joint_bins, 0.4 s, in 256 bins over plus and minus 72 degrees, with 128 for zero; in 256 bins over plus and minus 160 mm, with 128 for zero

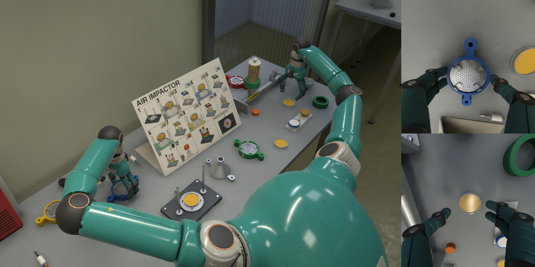R joints 80 86 -32 61 -96 104 -16, 531 -575 60, 0 1 -100, -98 -18 0, 63, tips 0 -41 145, 12 40 146, -12 40 146. L joints 125 77 -95 98 -75 80 59, 540 268 29, 0 0 -100, 97 25 0, 76, tips 0 48 146, 12 -45 147, -12 -45 147. Torso joints 367. Base. Camera -206 503 957, 58 -45 -68, -61 -79 0

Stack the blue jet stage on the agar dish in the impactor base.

128 128 128 128 128 128 128 129 128 128 128 128 128 128 128 128 128 129 128 128 128 128 129 128 117 128 119 127 128 136 127 128 135 127 128 128 128 128
